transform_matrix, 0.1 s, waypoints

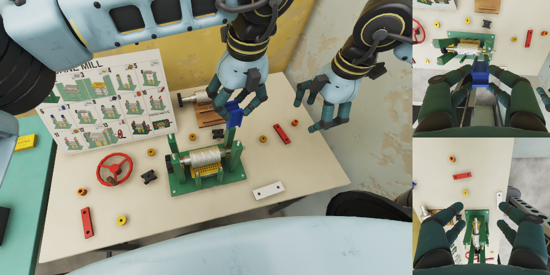R 332 -331 276, 0 0 -100, -100 1 0, 59, tips 19 -38 131, 19 37 131, -19 38 131, -19 -38 131. L 357 -136 328, -1 2 -100, 6 -100 -2, 24, tips 18 18 130, 19 -22 131, -19 -21 131, -19 19 130. Base. Camera 118 -19 651, 48 -11 -87, -23 -97 0
right matrix: -0.010 -1.000 0.003 0.332 -1.000 0.010 -0.003 -0.331 0.003 -0.003 -1.000 0.276; gripper: 0.059; thumb: 0.019 -0.038 0.131; index: 0.019 0.037 0.131; middle: -0.019 0.038 0.131; ring: -0.019 -0.038 0.131
left matrix: 0.998 0.057 -0.010 0.357 0.057 -0.998 0.016 -0.136 -0.009 -0.017 -1.000 0.328; gripper: 0.024; thumb: 0.018 0.018 0.130; index: 0.019 -0.022 0.131; middle: -0.019 -0.021 0.131; ring: -0.019 0.019 0.130
base: 0.000 0.000 0.000

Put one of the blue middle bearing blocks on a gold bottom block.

right matrix: -0.001 -1.000 -0.005 0.332 -1.000 0.001 -0.002 -0.330 0.002 0.005 -1.000 0.276; gripper: 0.060; index: 0.019 0.038 0.131
left matrix: 1.000 0.007 -0.003 0.360 0.007 -1.000 0.000 -0.158 -0.003 0.000 -1.000 0.283; gripper: 0.010; thumb: 0.018 0.004 0.124; index: 0.019 0.002 0.121; middle: -0.019 0.001 0.121; ring: -0.019 -0.002 0.121
